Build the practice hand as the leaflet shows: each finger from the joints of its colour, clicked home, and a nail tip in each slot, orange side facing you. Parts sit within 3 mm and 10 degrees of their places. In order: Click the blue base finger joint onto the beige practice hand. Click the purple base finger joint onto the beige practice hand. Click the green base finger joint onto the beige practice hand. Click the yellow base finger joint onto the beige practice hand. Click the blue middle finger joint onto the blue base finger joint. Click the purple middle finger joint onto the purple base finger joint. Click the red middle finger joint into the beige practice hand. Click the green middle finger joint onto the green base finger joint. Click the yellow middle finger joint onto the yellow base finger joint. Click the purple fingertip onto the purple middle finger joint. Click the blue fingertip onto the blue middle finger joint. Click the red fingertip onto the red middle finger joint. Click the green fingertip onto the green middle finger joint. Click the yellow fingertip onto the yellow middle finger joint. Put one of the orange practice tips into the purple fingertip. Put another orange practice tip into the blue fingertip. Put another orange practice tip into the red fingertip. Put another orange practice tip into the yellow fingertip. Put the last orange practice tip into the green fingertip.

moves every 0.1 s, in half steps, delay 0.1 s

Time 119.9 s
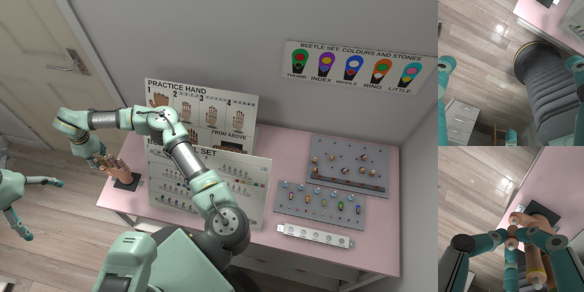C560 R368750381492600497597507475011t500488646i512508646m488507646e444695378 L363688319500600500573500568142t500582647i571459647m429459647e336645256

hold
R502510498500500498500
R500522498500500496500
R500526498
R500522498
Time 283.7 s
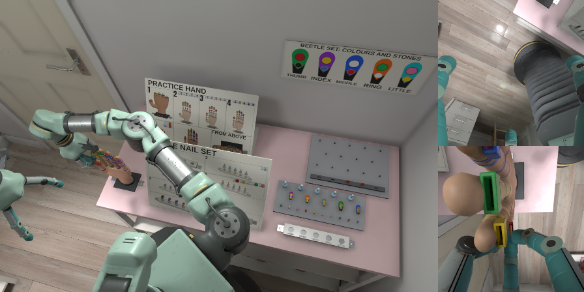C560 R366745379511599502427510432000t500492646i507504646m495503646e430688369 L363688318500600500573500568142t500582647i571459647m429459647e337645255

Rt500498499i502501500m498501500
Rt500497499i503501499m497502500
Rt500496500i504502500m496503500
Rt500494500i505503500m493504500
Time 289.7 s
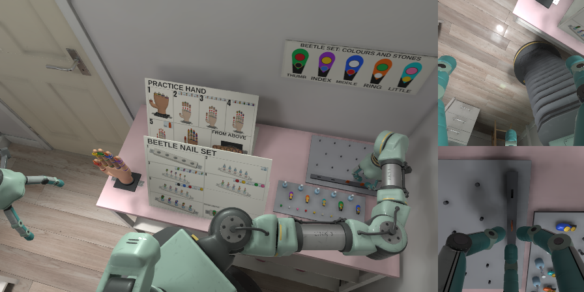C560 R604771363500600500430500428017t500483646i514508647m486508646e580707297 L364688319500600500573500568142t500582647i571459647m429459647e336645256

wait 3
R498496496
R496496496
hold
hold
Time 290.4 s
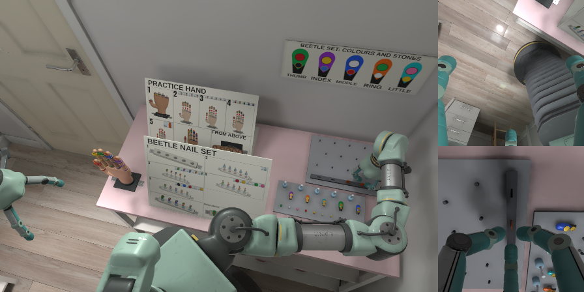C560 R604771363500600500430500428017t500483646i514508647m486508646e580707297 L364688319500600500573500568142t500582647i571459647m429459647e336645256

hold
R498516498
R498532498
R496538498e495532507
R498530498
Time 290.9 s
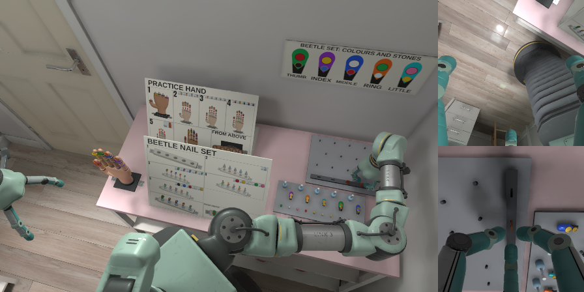C560 R604774363500600500431500428017t500483646i514508647m486508646e579708297 L364688319500600500573500568142t500582647i571459647m429459647e336645256

R500518498
hold
hold
hold
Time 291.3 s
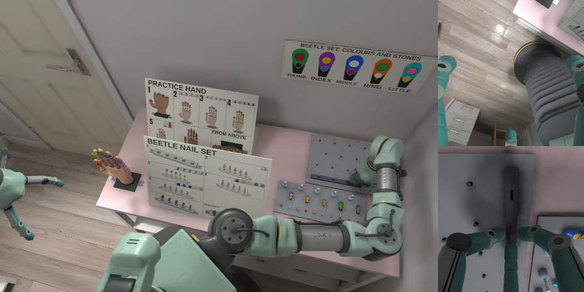C560 R603778363500600500430500428017t500483646i514508647m486508646e579712297 L364688319500600500573500568142t500582647i571459647m429459647e337645256

Rt500504500i497498500m503498500
Ri496497500m504498500
Rt500504500i496497500m504497500
Rt500504500i495497500m504497500
Rt500504500i495498500m504497500
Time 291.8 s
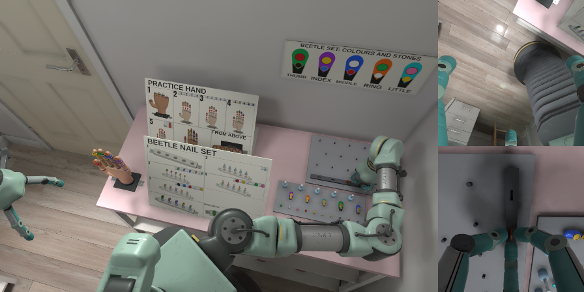C560 R603778363500600500430500428010t500487646i511506647m489507647e579712297 L364688319500600500573500568142t500582647i571459647m429459647e337645256

Rt500504500i495497500m505498500
Rt500504500i495497500m505498500
Rt500501500i498498499m502499499
Rt500504497i494496495m505497496
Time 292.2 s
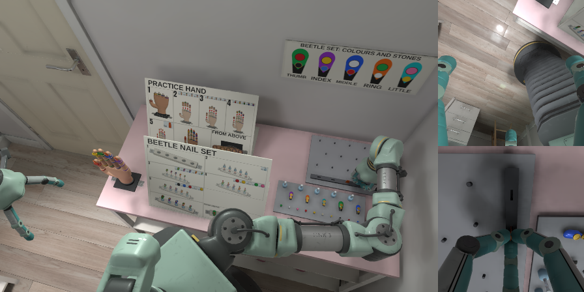C560 R603778363500600500430500428001t500491647i507504648m493504647e579712297 L364688319500600500573500568142t500582647i571459647m429459647e337645256

Rt500506496i491494493m508495494
R500494498m507496495
R500478498t500504498i495497497m503498498
R498456498
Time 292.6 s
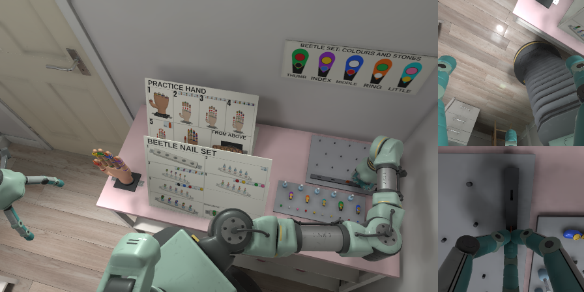C560 R603778363500600500430500428000t500491646i506504646m494503646e579712297 L364688319500600500573500568142t500582647i571459647m429459647e337645256

R488432501
R472418504i495496497
R443412515e506460499
R416412526
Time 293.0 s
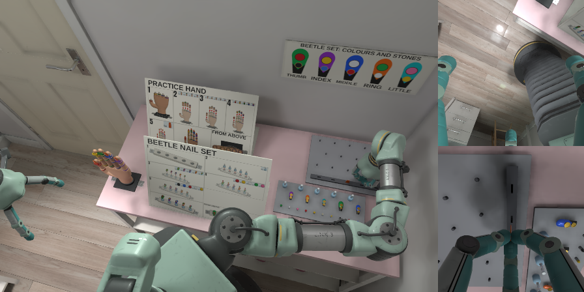C560 R602769364500600500430500428000t500491646i506504646m494503646e580706297 L364688319500600500573500568142t500582647i571459647m429459647e337645256

R389414536
R373418541t500505498i494495496m505498498
R361422544t500505497i493494495m506498497e502474546
R357426545502500500500t500506497i492494495e499480560
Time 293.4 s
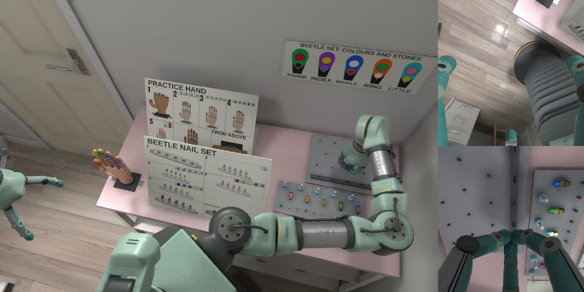C560 R585755370501600500430501428000t500491646i506504646m494503646e581699299 L364688319500600500573500568142t500582647i571459647m429459647e336645256

R357428545m506497497e495484577
R357428545m505497497e490484591
R357428543
R355430539502500502500
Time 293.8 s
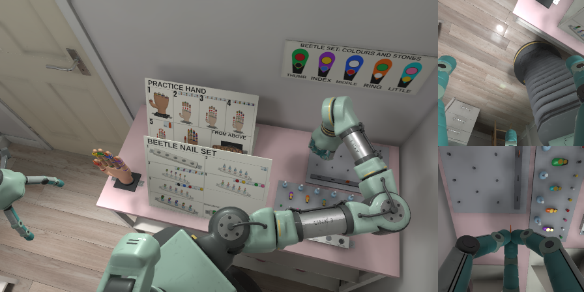C560 R561742378501600501430502428000t500492646i506504646m494503646e580696311 L364688319500600500573500568142t500582647i571459647m429459647e337645256

R352432533
R350432525
R349434517
R346436510
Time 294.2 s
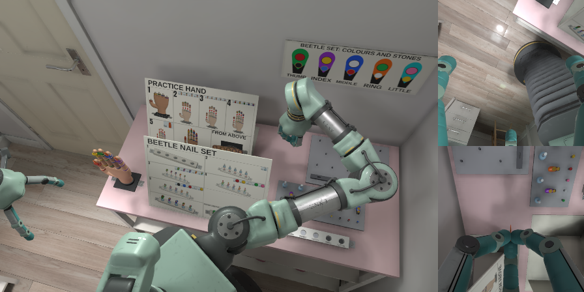C560 R536731385501600502430503428000t500492646i506504646m494503646e576692329 L364688319500600500573500568142t500582647i571459647m429459647e337645256

R346438502
R345440494502500500500
R344442490
R342444486
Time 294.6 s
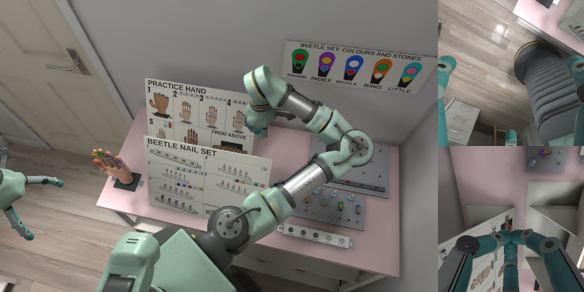C560 R510721386501600503430503428000t500492646i506504646m494503646e565688351 L364688319500600500573500568142t500582647i571459647m429459647e337645256

R342446484e366480622
R342446484502500502500e361462607
R342450484e359444589
R340456484t500505497i493494495m504499498e356436573
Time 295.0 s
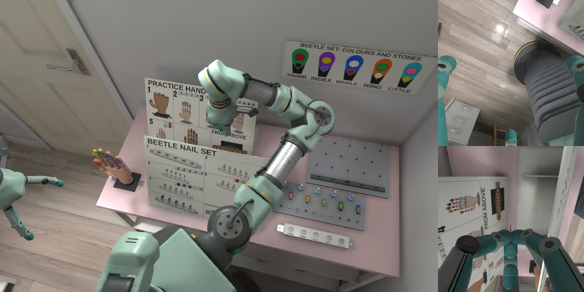C560 R483712385501600503430503428000t500492646i506504646m494503646e544685373 L364688319500600500573500568142t500582647i571459647m429459647e337645256

R338464482t500506497i493493495m505498498e351434559
R338472482
R336480482502500502500e343456538
R336488484e340466526
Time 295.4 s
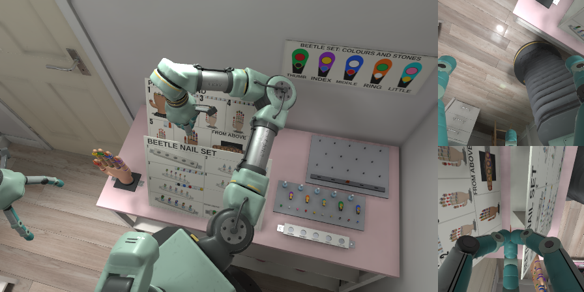C560 R455706383502600504430504428000t500492646i506504646m494503646e519673384 L364688319500600500573500568142t500582647i571459647m429459647e337645256

R336494484m506496496
R336498484502500500500
R336500482
R334502483
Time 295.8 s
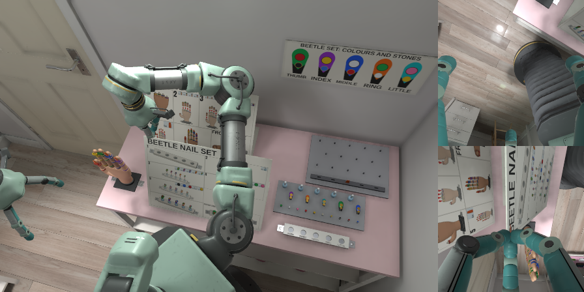C560 R427704381502600505430505428000t500491646i506503646m495503646e492668388 L364688319500600500573500568142t500582647i571459647m429459647e337645256

R336508482502500502500
R336512484
R346520486
R358528488504500502500
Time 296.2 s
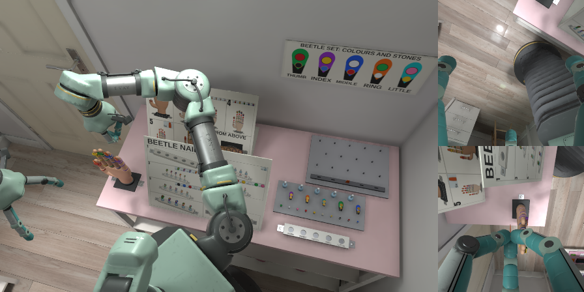C560 R398706378503600506430506429000t500491646i506503646m495503645e464666383 L363688319500600500573500568142t500582647i571459647m429459647e337645256

R389542490
R419552493
R455558496
R482554500t500505498i494495496m504498498
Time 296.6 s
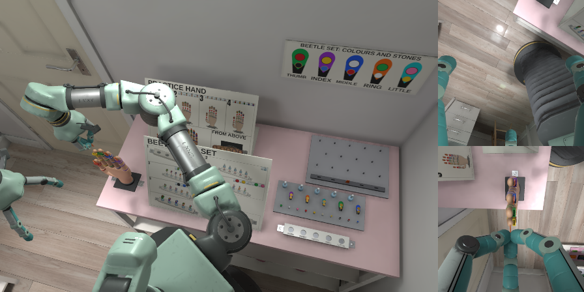C560 R377712376503600507430507429000t500491646i507503646m494502645e445669375 L363688318500600500573500568142t500582647i571459647m429459647e337645256

R498538500t500504498i495496497m503498498
R504518500
hold
hold
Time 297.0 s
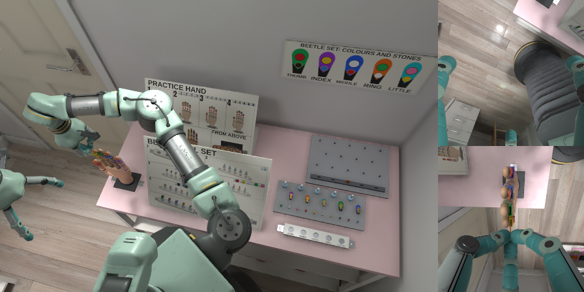C560 R374720377502600507430507429000t500491646i506504646m494503646e443674376 L363688319500600500573500568142t500582647i571459647m429459647e337645255

hold
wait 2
R504498500
hold
R504498500
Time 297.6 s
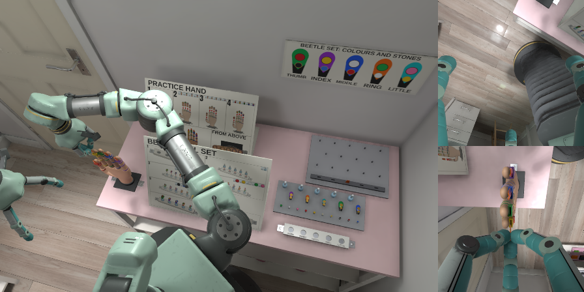C560 R374720377502600507430507429000t500491646i506504646m494503646e443674376 L363688318500600500573500568142t500582647i571459647m429459647e337645255

hold
hold
R506502499492494505500
R508508501487488507500
R508512503487490507500
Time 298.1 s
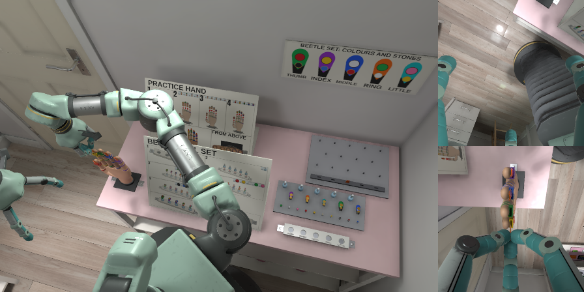C560 R375720377501600505431504427000t500491646i507504646m494503646e443675376 L363688318500600500573500568142t500582647i571459647m429459647e337645255

R508512501492494505500
hold
hold
hold
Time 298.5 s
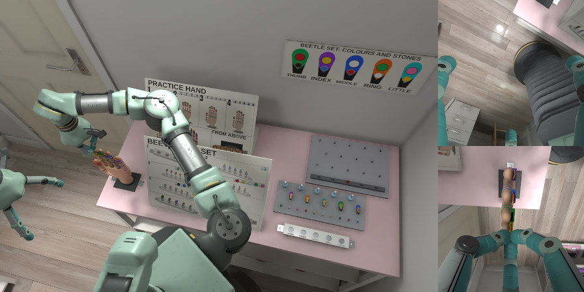C560 R376722377498600501434499425000t500491646i507504646m494503646e446678378 L364688319500600500573500568142t500582647i571459647m429459647e337645255

hold
hold
R500500498
hold
R498502498
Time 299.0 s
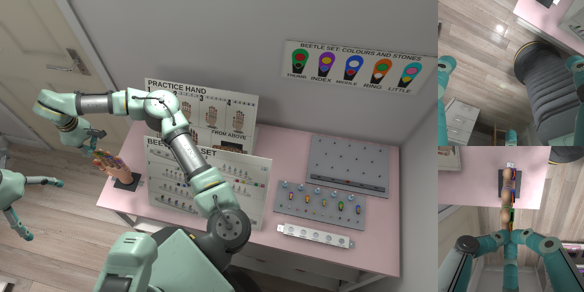C560 R375723377498600501434499425000t500491646i507504646m494503646e446678378 L363688319500600500573500568142t500582647i571459647m429459647e337645255

R500502498
R500504498
R502504498
hold
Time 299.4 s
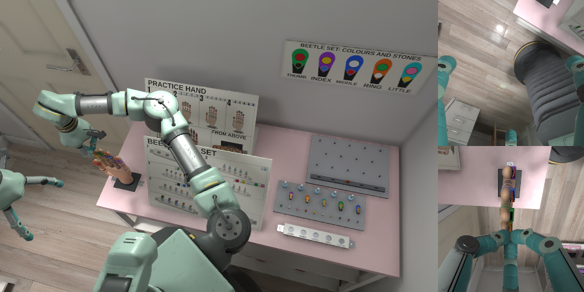C560 R375724377498600501434499425000t500491646i507504646m494503646e446679378 L363688319500600500573500568142t500582647i571459647m429459647e337645255

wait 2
Rt500504498i497497498m502499499
Rt500501499i499499499m501500499
Rt500499500i501500500m499500500
Rt500498500i502501500m498501500
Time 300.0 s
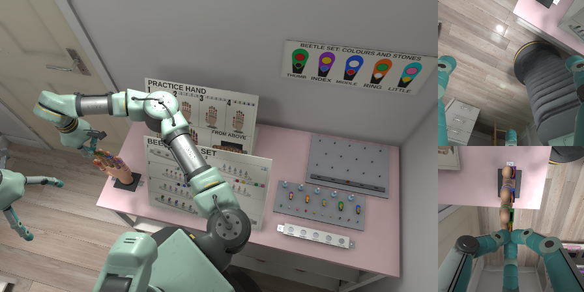C560 R375724377498600501434499425000t500491646i507504647m494503646e446679378 L363688319500600500573500568142t500582647i571459647m429459647e337645255

Rt500497500i503501500m497502500
Rt500496500i504502500m496502500
Rt500495500i506504500m494504501
hold
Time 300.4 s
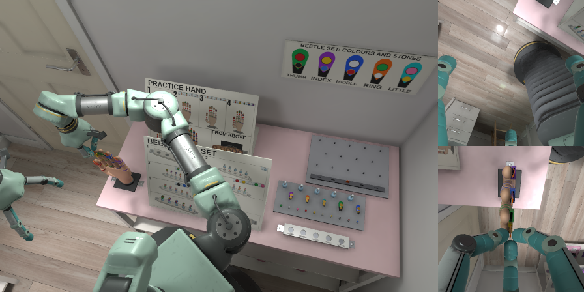C560 R375724377498600501434499425007t500487646i510505647m491505646e446679378 L363688319500600500573500568142t500582647i571459647m429459647e337645255

Rt500497500m496503501
hold
R502494498
R502478498
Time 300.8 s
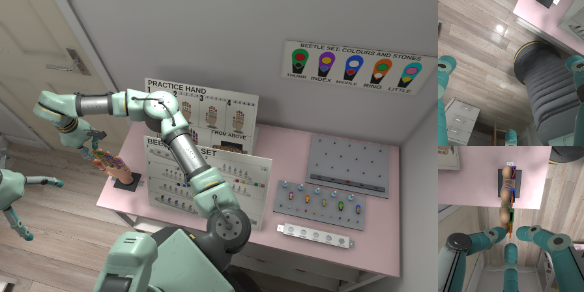C560 R375724377498600501434499425017t500483646i514509647m486508647e446679378 L363688319500600500573500568142t500582647i571459647m429459647e337645255

R504460500
R518442500
R538436501
R572434502
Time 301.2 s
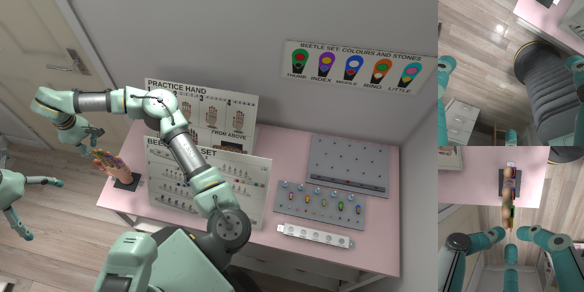C560 R375719377498600501434499425018t500483646i515509647m485508647e446675378 L363688319500600500573500568142t500582647i571459647m429459647e337645255

R603442505e585478535
R633452508e612486542
R650460511e626494541
R660470512498502498500
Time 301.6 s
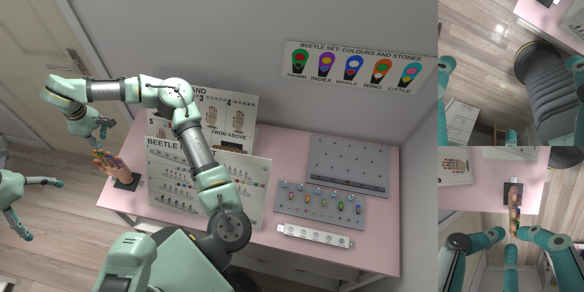C560 R390709378497600501434499425018t500483646i515509647m485508647e459670383 L363688318500600500573500568142t500582647i571459647m429459647e337645255

R663478510
R665484509
R665490509
R665496509500502498500
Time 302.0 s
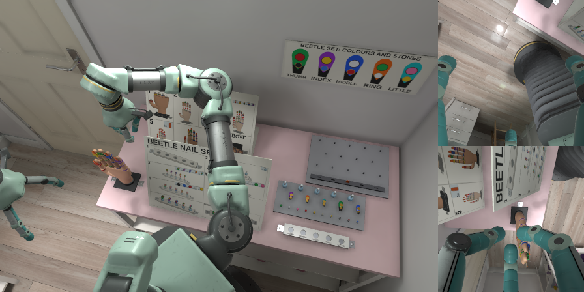C560 R417705380497600501433499425018t500483646i515509647m485508647e484670388 L364688319500600500573500568142t500582647i571459647m429459647e337645256

R665500509
R663504510
R663510508
R661516508
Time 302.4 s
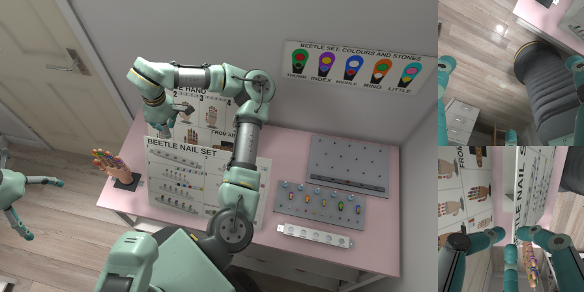C560 R446705382498600501433499426018t500483646i515509647m485508647e512672386 L364688319500600500573500568142t500582647i571459647m429459647e337645256

R659524508
R657532508500502496500
R657538508
R655544508
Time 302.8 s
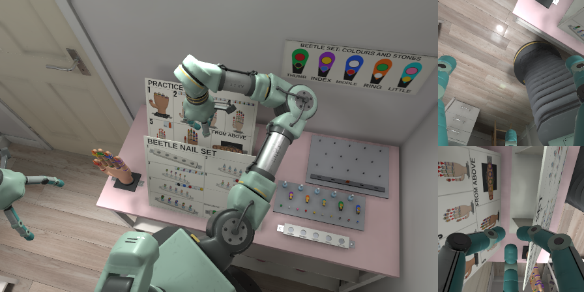C560 R473709384498600501433499426018t500483646i515509647m485508647e538679376 L364688319500600500573500568142t500582647i571459647m429459647e337645256

R653548506
R653550506e601558399 Le500502502
R653552504500500498500e597538389
R655552502500502498500e592510377
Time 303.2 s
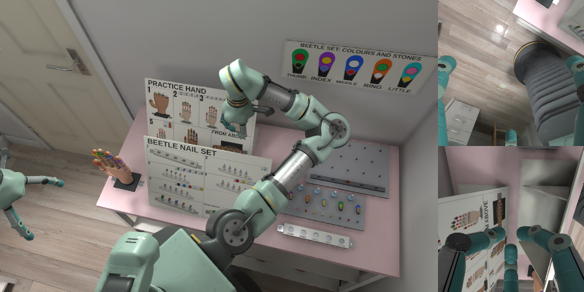C560 R500717386498600500432499427018t500483646i515509647m485508647e558690360 L364688319500600500573500568142t500582647i571459647m429459647e336645256

R652554497e581494372 Le502498504
R650556489
R649560481
R646564471502502498500
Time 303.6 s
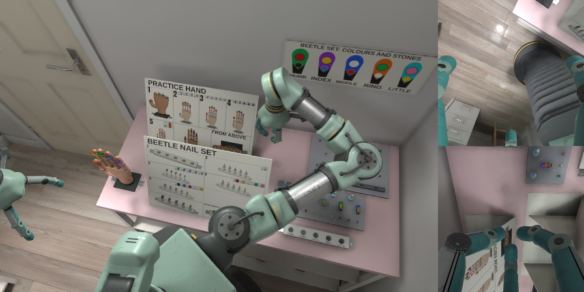C560 R526727386499600500432499427018t500483646i515509647m485508647e572691338 L364688319500600500573500568142t500582647i571459647m429459647e336645255

R643568465e534522389
R639570458e525526397
R636572454e518530404
R636574450e512528411
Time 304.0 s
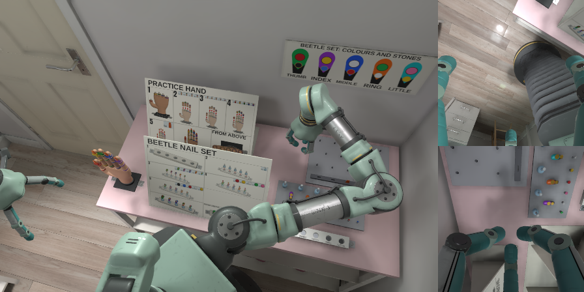C560 R550739381499600500431499428018t500483646i515509647m485508647e579694318 L364688319500600500573500568142t500582647i571459647m429459647e337645256

R636574448500502498500e507530419
R634578448
R630580450
R613580456
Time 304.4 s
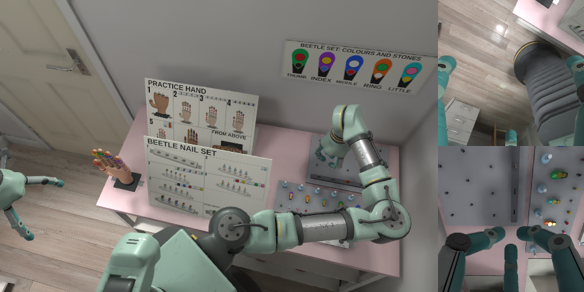C560 R574752373499600500430499428018t500483646i515509647m485508647e581699303 L364688319500600500573500568142t500582647i571459647m429459647e337645256

R593578464
R558570477
R529558487e494538497
R508536495
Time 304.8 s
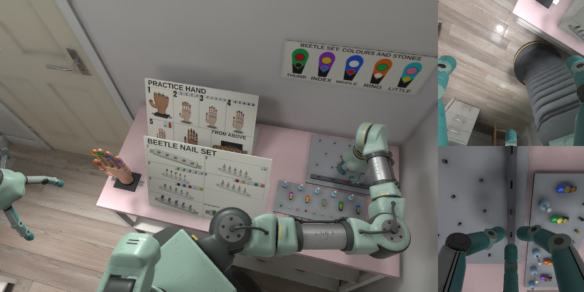C560 R591766367499600499430499428018t500483646i515509647m485508647e580704297 L364688319500600500573500568142t500582647i571459647m429459647e337645256

hold
hold
hold
hold
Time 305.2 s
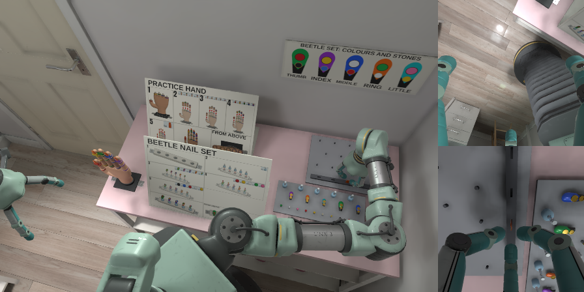C560 R592771366500600500430500428018t500483646i515509647m485508647e580708297 L364688319500600500573500568142t500582647i571459647m429459647e337645256

hold
hold
R498496496
hold
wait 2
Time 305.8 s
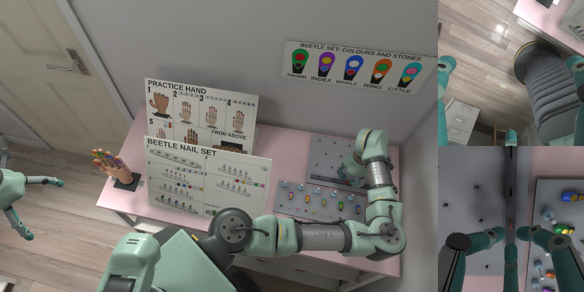C560 R591771366500600500430500428018t500483646i515509647m485508647e580708297 L364688319500600500573500568142t500582647i571459647m429459647e337645256

R498514498
R498532498
R498538498
R498532498
R500518498
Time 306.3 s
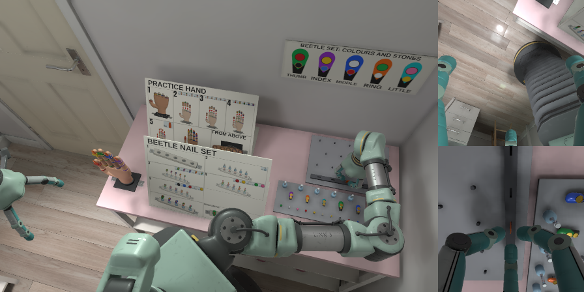C560 R591775366500600500430500428018t500483646i515509647m485508647e579710297 L364688319500600500573500568142t500582647i571459647m429459647e337645256

hold
hold
hold
Rt500503501i496498500m504498500
Rt500504501i496497500m505497500
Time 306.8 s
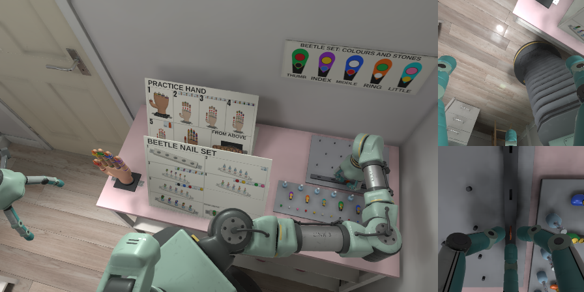C560 R591778366500600500430500428018t500483646i515509647m485508647e579712297 L364688319500600500573500568142t500582647i571459647m429459647e337645256

Rt500505500i495497500m505497500
Rt500506500i495497500m505497500
Rt500506500i495497500m505497500
Rt500505500i495497500m505497500
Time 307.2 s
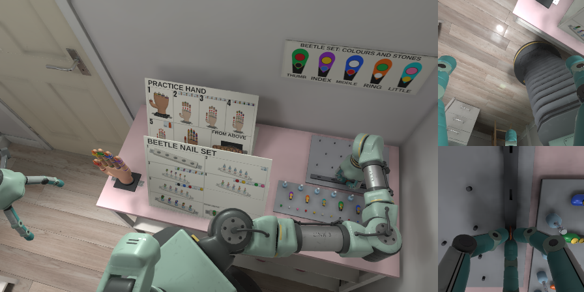C560 R591778366500600500430500428006t500488647i510506647m491505647e579712297 L364688319500600500573500568142t500582647i571459647m429459647e337645256

R500494498t500504499i497498499m503498499
R500476498t500504497i495497496m505497496
R498456498t500507496i491494494m509495494
R488432501t500505497i492495495m506497496
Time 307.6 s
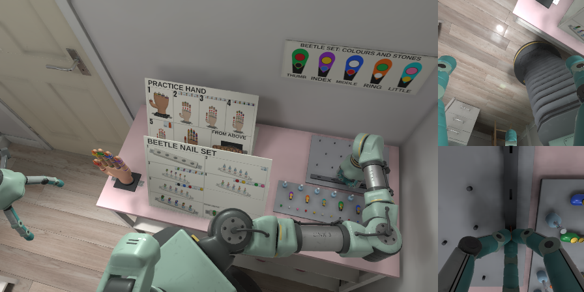C560 R591777366500600500430500428000t500492647i507505647m494503647e579711297 L364688319500600500573500568142t500582647i571459647m429459647e337645256

R474418506t500504498i495496497m504498498
R447408517m503498498
R422406525502500500500
R397408533e503464538
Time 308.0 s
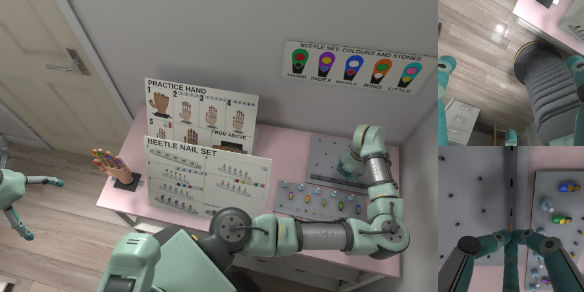C560 R587765368500600500430500428000t500492646i506504646m495503646e580703298 L364688319500600500573500568142t500582647i571459647m429459647e337645256

R381410541t500505497i494495496m504498497e501472554
R371414544502500500500t500506497m505497497
R365416544i493494495m506497497
R363420542t500506497
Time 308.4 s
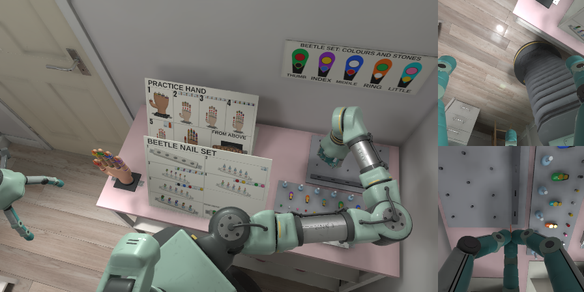C560 R569750375501600501430501428000t500492646i506504646m495503646e581698305 L364688319500600500573500568142t500582647i571459647m429459647e337645256

R361420540502500502500m505497497e481476604
R361422536e474482613
R358424531
R355428523502500500500
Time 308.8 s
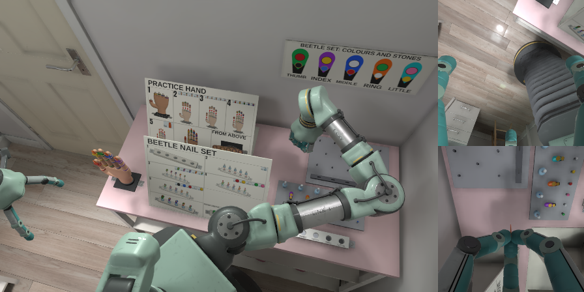C560 R542735383501600502430502428000t500492646i506504646m495503646e577692326 L364688319500600500573500568142t500582647i571459647m429459647e337645256

R351430513
R350432505502500500500
R347436498
R347440492502500500500i493493495m505498498
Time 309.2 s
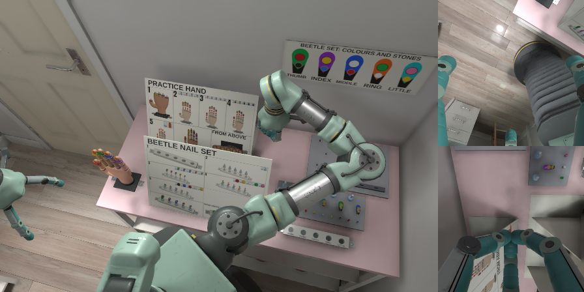C560 R520725386502600503430503428000t500492646i506504646m495503646e570689342 L364688319500600500573500568142t500582647i571459647m429459647e337645255

R346444486
R346446482502500502500
R344446480502500502500e362480619
R342450482e355464605
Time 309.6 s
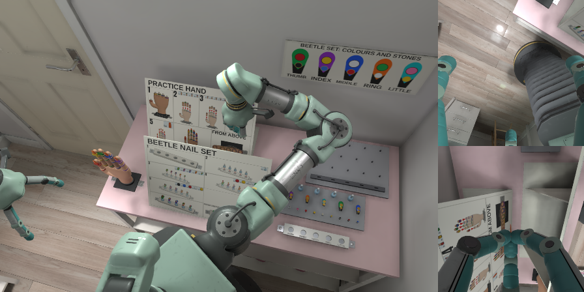C560 R494715385502600504430505429000t500492646i506504646m495503646e553687364 L364688319500600500573500568142t500582647i571459647m429459647e337645255

R342452482502500500500i494493496m504498498e353444587
R342460482502500500500i495494496m503499498e354436569
R342468480504500500500i494493496m504498498e352432553
R340476480t500507496i493492494m504498497e347442542
